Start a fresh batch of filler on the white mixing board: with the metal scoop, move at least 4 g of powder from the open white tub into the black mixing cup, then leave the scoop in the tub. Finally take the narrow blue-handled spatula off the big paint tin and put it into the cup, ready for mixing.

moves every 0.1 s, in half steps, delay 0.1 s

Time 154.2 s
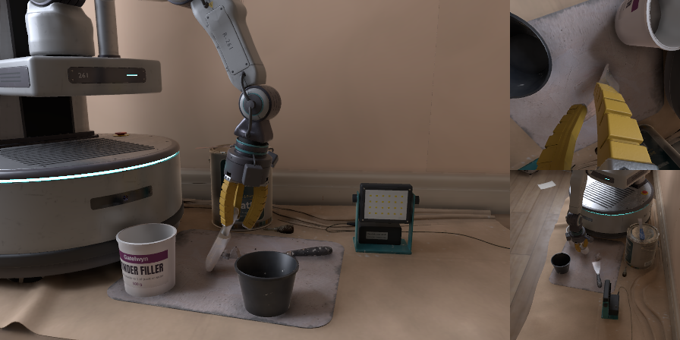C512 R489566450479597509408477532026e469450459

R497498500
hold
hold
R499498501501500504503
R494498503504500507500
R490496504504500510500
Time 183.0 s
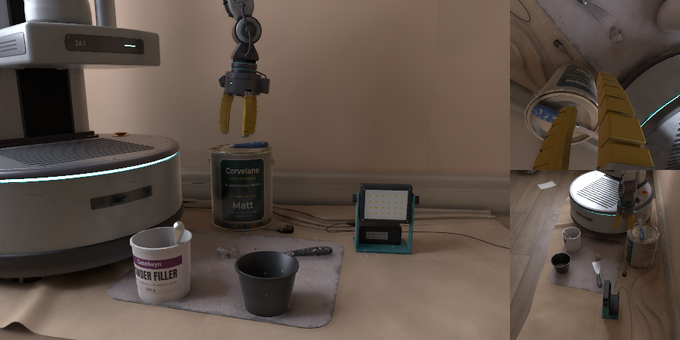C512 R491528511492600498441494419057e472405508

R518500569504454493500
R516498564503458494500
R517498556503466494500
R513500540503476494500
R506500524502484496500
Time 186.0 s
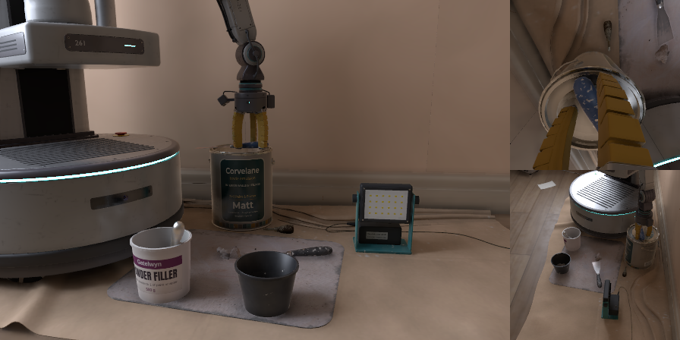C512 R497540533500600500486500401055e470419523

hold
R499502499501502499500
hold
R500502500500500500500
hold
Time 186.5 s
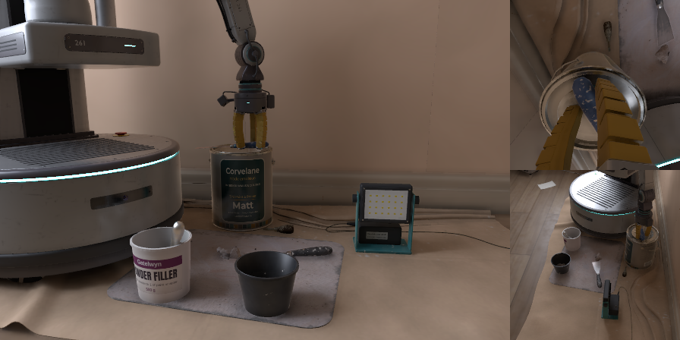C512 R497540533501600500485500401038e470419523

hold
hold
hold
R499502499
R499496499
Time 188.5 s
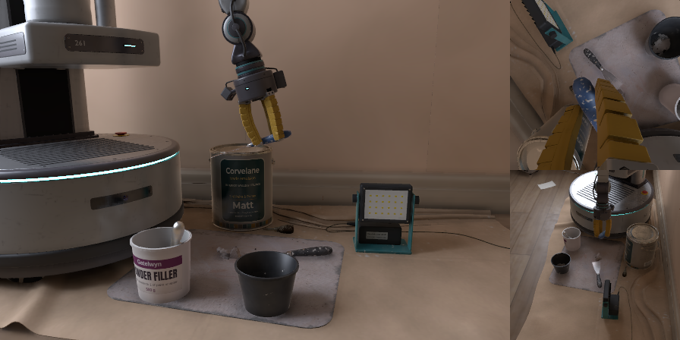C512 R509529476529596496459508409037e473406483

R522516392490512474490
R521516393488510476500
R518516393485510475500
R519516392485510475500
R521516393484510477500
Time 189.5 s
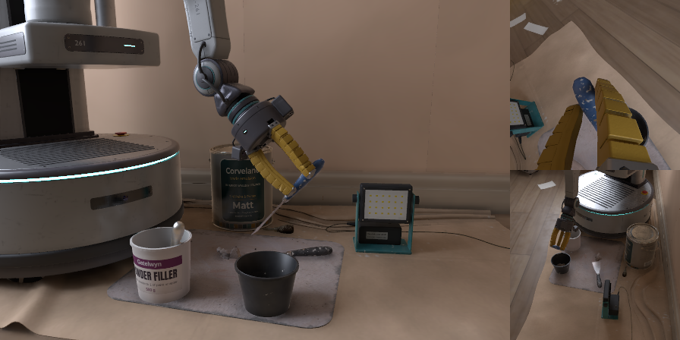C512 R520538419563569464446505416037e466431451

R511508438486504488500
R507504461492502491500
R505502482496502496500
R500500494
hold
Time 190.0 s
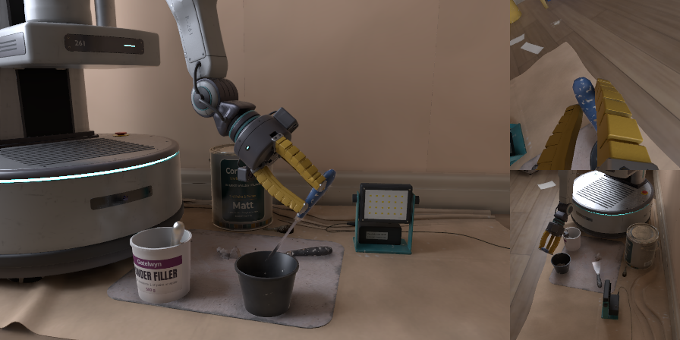C512 R523540407567560456444502417037e462441447

hold
R500504503501500501500
R498514504
R496526504504502502500
R494538505506502503500
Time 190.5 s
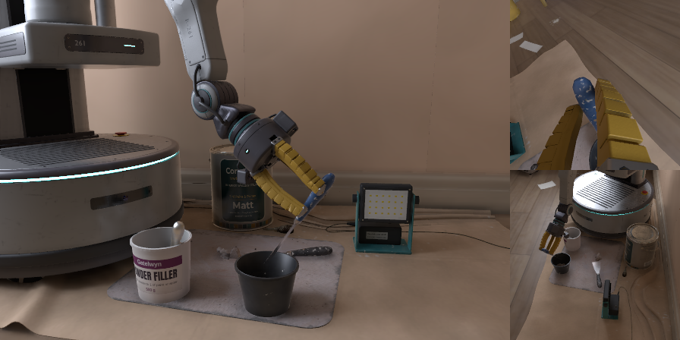C512 R522542407566561457444502417037e461442447

R493544507504500504500
R490548507504500504500
R491546505504500504500
R493542504504500504500
R497534503504500504500
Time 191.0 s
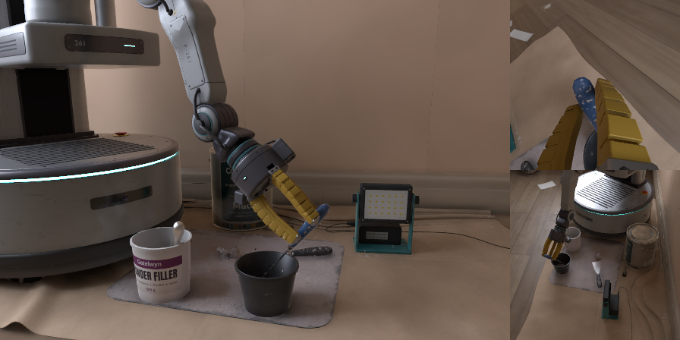C512 R520555409563566459443503418037e459453448

R499528501503500506500
R499524501504500507500
R499522499504500507500
R500518500504500504500
R500516500503500503500
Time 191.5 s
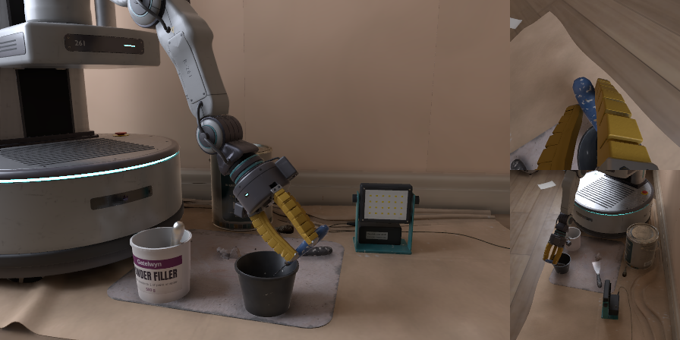C512 R520563409559571461443503418037e456461450

R500512500503500503500
R500506500
hold
hold
hold
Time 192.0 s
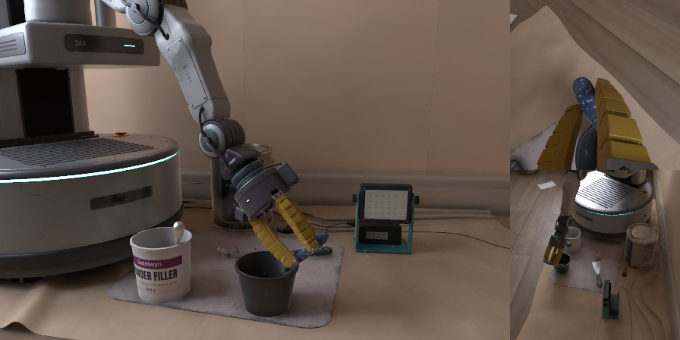C512 R520565409558572462443503418037e455465451

hold
hold
R499500499
R499500499500500500520
hold
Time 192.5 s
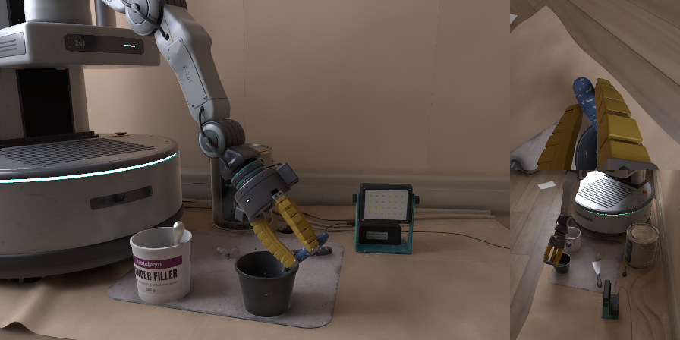C512 R520565409558572462443503418037e455465451

hold
hold
hold
hold
hold
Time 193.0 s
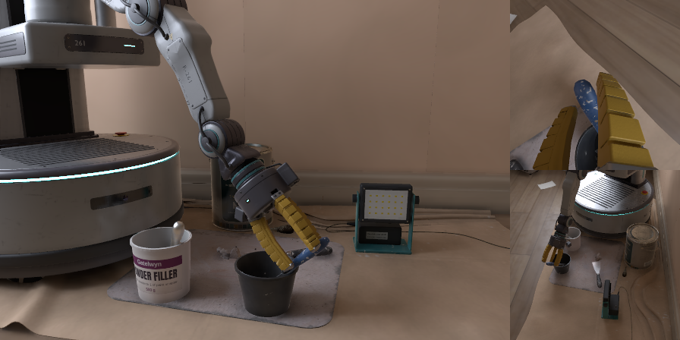C512 R520565409558572462443503418055e455465451

hold
hold
R497494503
R491488505
R487480509501500501500
R481470512
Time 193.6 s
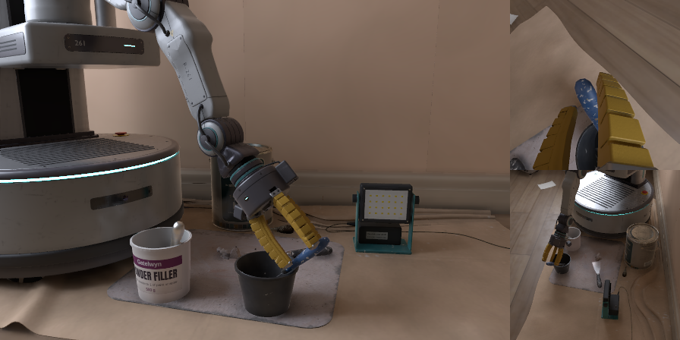C512 R519564409558572462443503418055e456462450

R477456513503500506500
R475442515508500512500
R478428515511500517500
R478422515513500520500
R480424513513500520500
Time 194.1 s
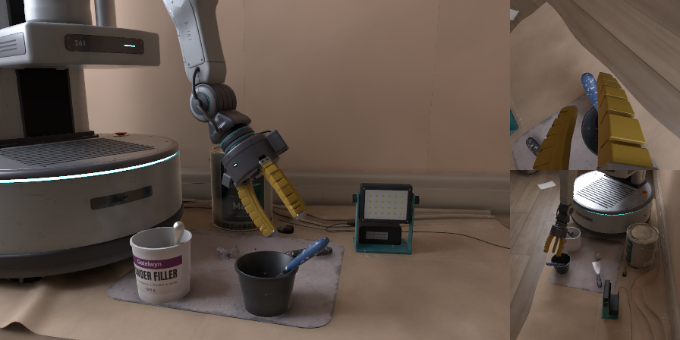C512 R513550413552579466443503418055e462440447

R483432511513500520500
R487450507509500516500
R491468505507500510500
R494486503
hold
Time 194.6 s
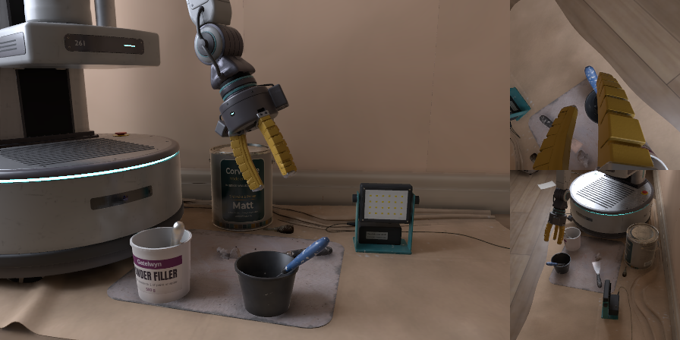C512 R509535416539588474442502418055e462420446

hold
hold
hold
hold
hold
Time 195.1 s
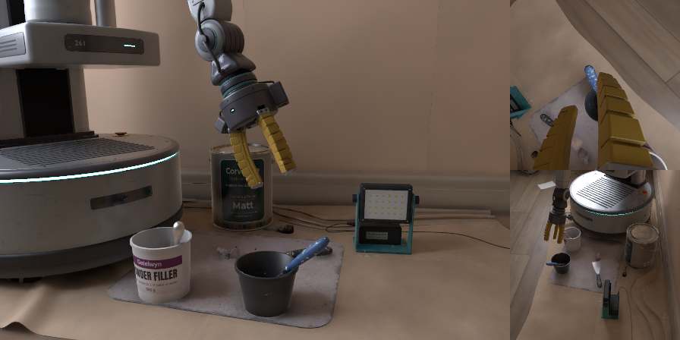C512 R509534416539589475442502418055e462419446

hold
hold
hold
hold
hold
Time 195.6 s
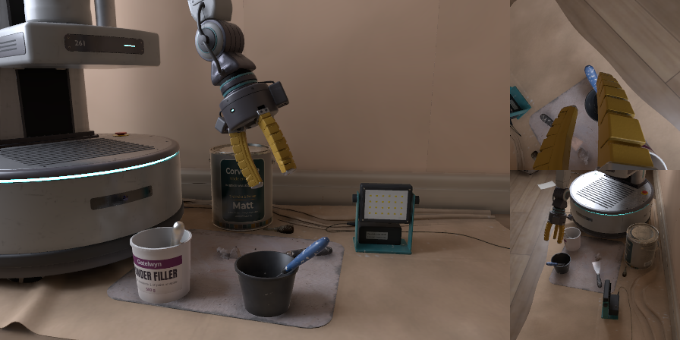C512 R509534416539589475442502418055e462419446

done
